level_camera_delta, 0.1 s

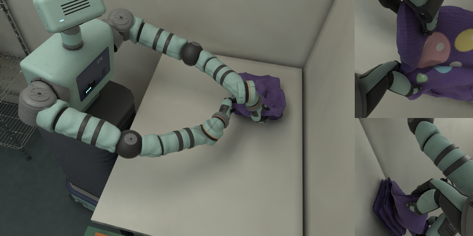R 229 910 770, 63 63 47, 13 -67 73, 5, tips 14 33 103, 18 49 104, 3 52 104. L 353 911 748, 79 39 48, 10 -85 52, 4, tips 13 -31 104, 18 -48 105, 4 -47 105. Base. Camera 1018, 0 79 62, 100 0 0

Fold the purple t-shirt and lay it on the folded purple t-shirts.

R500488502498500501495t500509496i499493498m500498499 L500487501494500501496t501485494i499511496m500505498 B500500500
